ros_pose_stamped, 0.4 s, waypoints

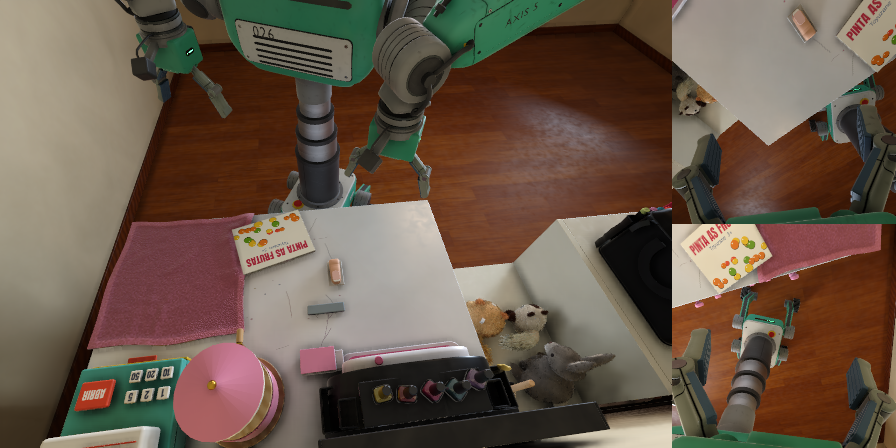R 396 -64 283, 0 0 -100, 0 -100 0, 116. L 402 320 229, 0 0 -100, 0 -100 0, 116. Base. Camera 785 371 637, -54 -20 -82, -36 93 0
right_pose: {position: {x: 0.3957, y: -0.0642, z: 0.2831}, orientation: {x: 1.000, y: 0.000, z: -0.001, w: 0.000}}
right_gripper: {position: 0.1160}
left_pose: {position: {x: 0.4020, y: 0.3203, z: 0.2286}, orientation: {x: 1.000, y: 0.000, z: -0.002, w: 0.000}}
left_gripper: {position: 0.1160}
base: {forward: 0.0000, left: 0.0000, turn_left: 0.000}

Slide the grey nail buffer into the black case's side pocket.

right_pose: {position: {x: 0.3955, y: -0.0639, z: 0.2833}, orientation: {x: 1.000, y: 0.000, z: 0.000, w: 0.001}}
left_pose: {position: {x: 0.4017, y: 0.3207, z: 0.2286}, orientation: {x: 1.000, y: 0.000, z: -0.001, w: 0.000}}
base: {forward: -0.0159, left: 0.0262, turn_left: -0.224}
